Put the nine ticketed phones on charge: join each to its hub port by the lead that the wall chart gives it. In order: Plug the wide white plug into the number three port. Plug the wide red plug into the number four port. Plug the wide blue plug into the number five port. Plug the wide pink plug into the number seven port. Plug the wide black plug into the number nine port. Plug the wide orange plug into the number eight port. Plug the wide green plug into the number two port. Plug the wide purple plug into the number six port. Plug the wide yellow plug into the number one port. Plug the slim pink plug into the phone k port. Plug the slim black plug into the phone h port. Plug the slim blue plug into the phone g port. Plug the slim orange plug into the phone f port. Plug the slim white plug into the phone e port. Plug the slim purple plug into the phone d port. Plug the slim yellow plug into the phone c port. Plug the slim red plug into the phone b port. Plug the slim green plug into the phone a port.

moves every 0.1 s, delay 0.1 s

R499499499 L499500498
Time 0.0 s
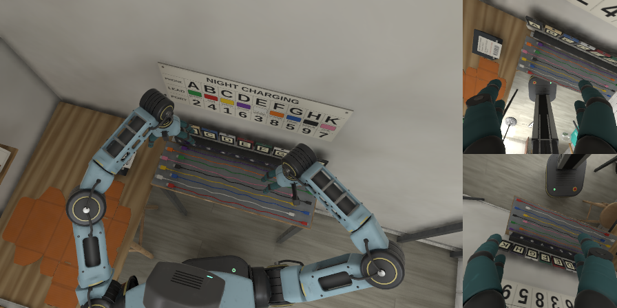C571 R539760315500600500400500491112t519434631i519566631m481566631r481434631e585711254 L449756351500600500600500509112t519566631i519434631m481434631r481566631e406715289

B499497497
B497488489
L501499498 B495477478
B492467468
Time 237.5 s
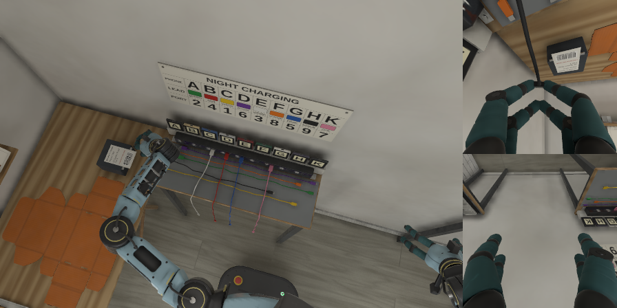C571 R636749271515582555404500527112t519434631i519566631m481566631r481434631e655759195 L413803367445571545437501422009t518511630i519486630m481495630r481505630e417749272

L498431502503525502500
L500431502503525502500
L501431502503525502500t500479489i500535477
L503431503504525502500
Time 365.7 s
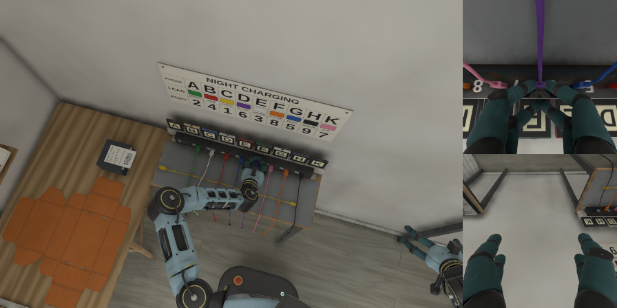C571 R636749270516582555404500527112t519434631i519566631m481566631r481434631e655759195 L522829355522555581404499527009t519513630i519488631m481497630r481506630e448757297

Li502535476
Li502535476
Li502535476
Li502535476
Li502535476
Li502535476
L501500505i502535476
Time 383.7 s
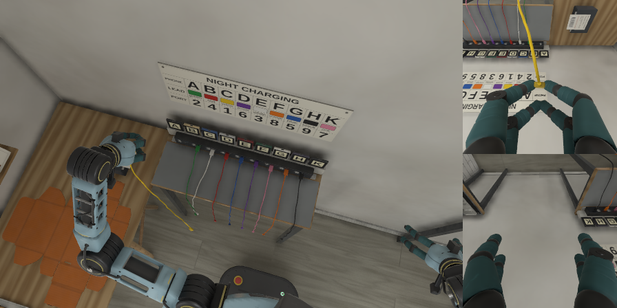C571 R636749271515582555404500527112t519434631i519566631m481566631r481434631e655759195 L432720331515583554404499527009t518512629i519487630m481497630r481506630e411737260

L507576504495500500500
Re500500500 L505576506497500500500e492534476
L504576508
L504576509500500499500
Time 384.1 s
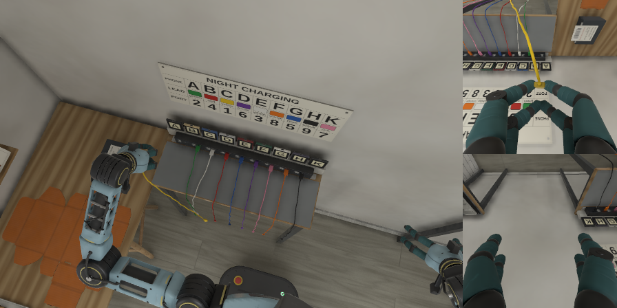C571 R636749271515582555404500527112t519434631i519566631m481566631r481434631e655759195 L434744333514586550404499527009t518512629i519487630m481497630r481506630e407748253

L505576510
L505575511501500499500
L505575511502500499500t500480491i500535477e499518481
L504575511e500516485
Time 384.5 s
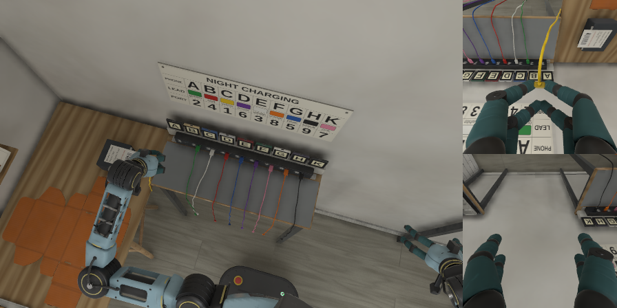C571 R636749271515582555404500527112t519434631i519566631m481566631r481434631e655759195 L436767337514586549404500527009t518512629i519487630m481497630r481506630e406756246

L504575511502500499500
L505573512503500499500
L505571513505500499500
L506567517508500498500
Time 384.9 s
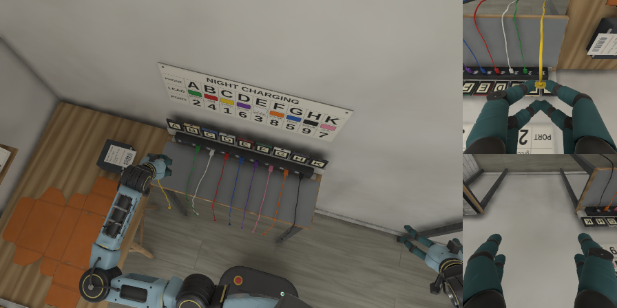C571 R636749271516582555404500527112t519434631i519566631m481566631r481434631e655759195 L437790342515585551404500527009t518513630i519488630m481497630r481506630e406759242

L507562521511500497500
L509556527514500496500e501486518
L510551531517500495500e503483527
L511545533519500494500e506483533
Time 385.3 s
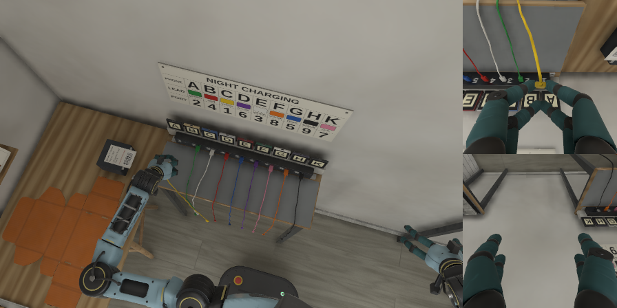C571 R636749271516582555404500527112t519434631i519566631m481566631r481434631e655759195 L439810349516579559404500527009t518513630i519488630m481497630r481506630e406757245

L511540532520500494500
L510533527518500495500
L511527519514501495500
Re499500500 L511522514510502496500e510505524
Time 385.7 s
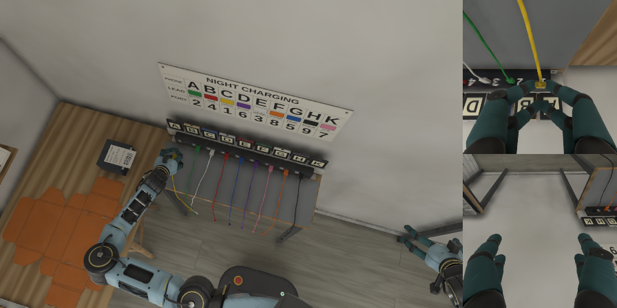C571 R636749271516582555404500527112t519434631i519566631m481566631r481434631e655759195 L440822360518566573403499525009t518513630i519488630m481497630r481506630e409753256

L511520510507503496500
L509518507506502496500
L507513505
L504508502
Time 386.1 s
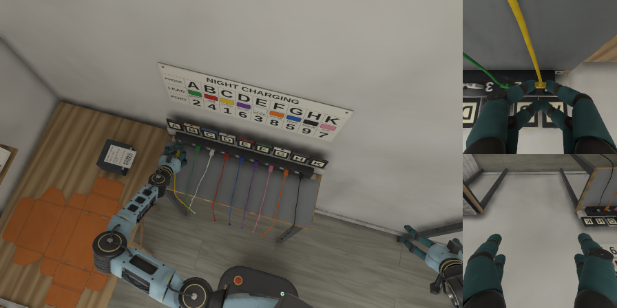C571 R636749271516582555404500527112t519434631i519566631m481566631r481434631e655759195 L443829367522555580404499527009t518513630i519488630m481497630r481506630e412755263

hold
L501501499501500500500
hold
hold
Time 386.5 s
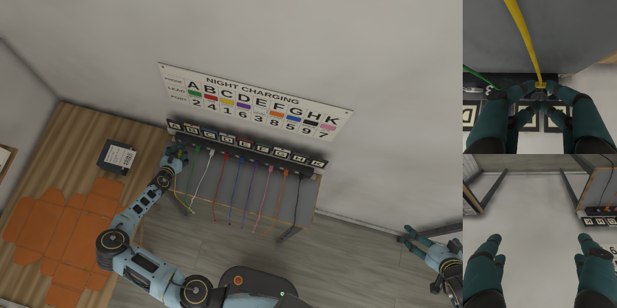C571 R636749271516582555404500527112t519434631i519566631m481566631r481434631e655759195 L444831368523553581404500527009t518513630i519488630m481497630r481506630e412756264

hold
hold
hold
L501498502
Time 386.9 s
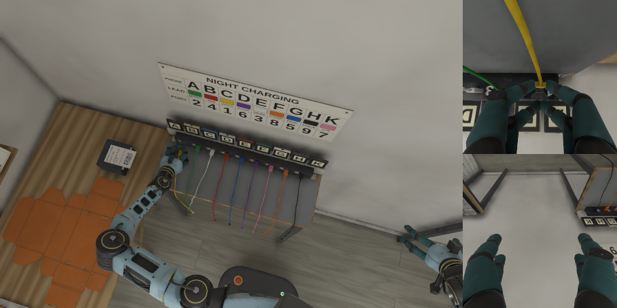C571 R636749271516582555404500527112t519434631i519566631m481566631r481434631e655759195 L445831368523553581404500527009t518513630i519488630m481497630r481506630e412757264

L502497505501500499500
L503495508
L504494510501500499500
L504494511
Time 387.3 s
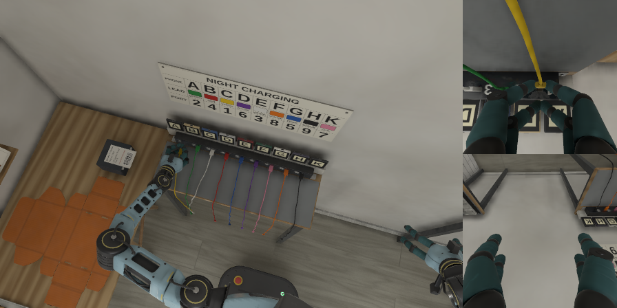C571 R636749271516582555404500527112t519434631i519566631m481566631r481434631e655759195 L445831369523553582404500527009t518513630i519488630m481497630r481506630e413757265

L503496510
L503498508
L503498507
L502499506
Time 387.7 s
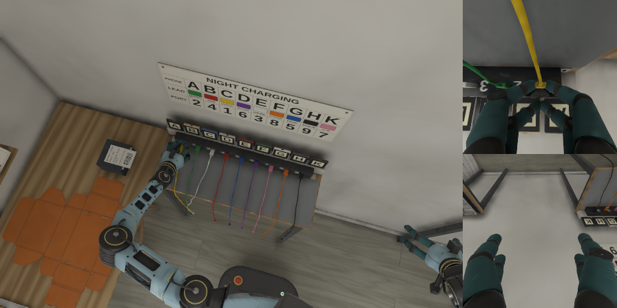C571 R636749271516582555404500527112t519434631i519566631m481566631r481434631e655759195 L446830372524552582404501527009t518513630i519488630m481497630r481506630e414757267

L502499506
L502499506
L503499507t500478489i500533478
L503499507
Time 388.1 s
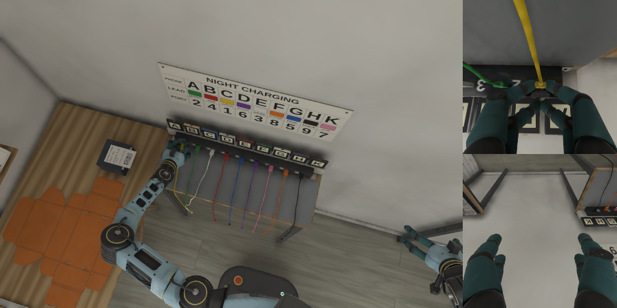C571 R636749270516582555404500527112t519434631i519566631m481566631r481434631e655759195 L447829374524552582404501527009t519513630i519488630m481497630r481506630e415757269

L502499507
L502499507
L502499507
L503499508
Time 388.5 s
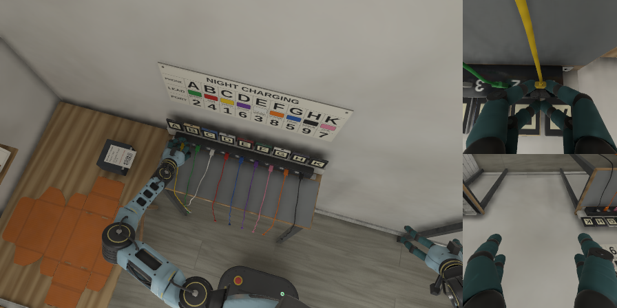C571 R636749270515582555404500527112t519434631i519566631m481566631r481434631e655759195 L447830375524553582404501527009t519513630i519488630m481497630r481506630e416758270

L503499509
hold
L503499509
hold
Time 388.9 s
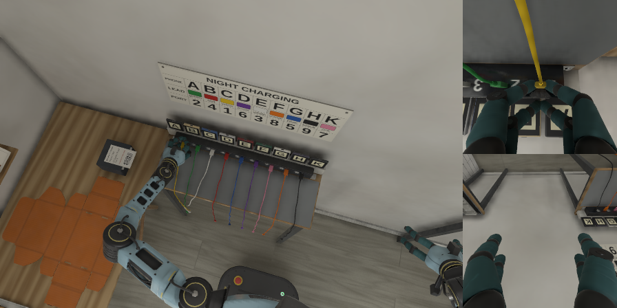C571 R636749270516582555404500527112t519434631i519566631m481566631r481434631e655759195 L447830376524553582404501527009t519513630i519488630m481497630r481506630e416758271

hold
hold
hold
hold
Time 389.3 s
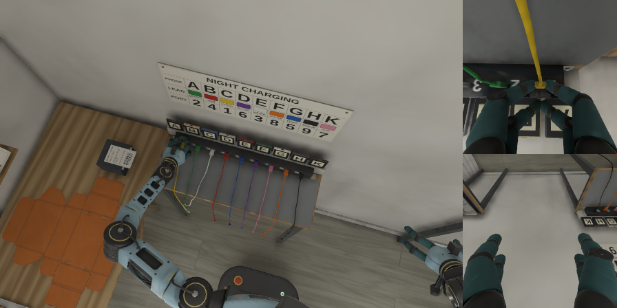C571 R636749270516582555404500527112t519434631i519566631m481566631r481434631e655759195 L447830376524553582404501527009t519513630i519488630m481497630r481506630e416758271

hold
hold
hold
hold
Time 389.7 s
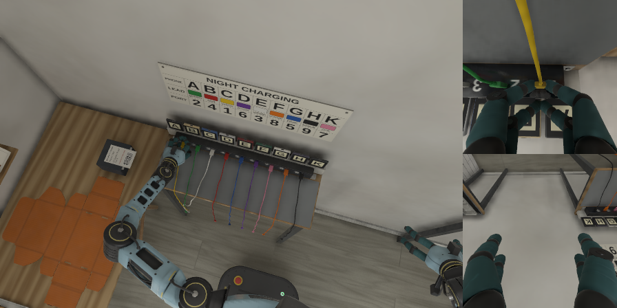C571 R636749270516582555404500527112t519434631i519566631m481566631r481434631e655759195 L447830376524553582404501527009t519513630i519488630m481497630r481506630e416758271

hold
L502499504
L501499502
L501499500
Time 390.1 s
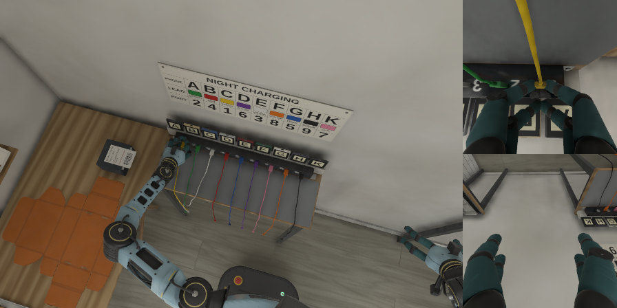C571 R636749270516582555404500527112t519434631i519566631m481566631r481434631e655759195 L447830376524553582404501527009t519513630i519488630m481497630r481506630e416758271

L500499499
hold
Lt500484493i501526485m500525483r500476484
Lt500494498i500509496m500509495r500491496
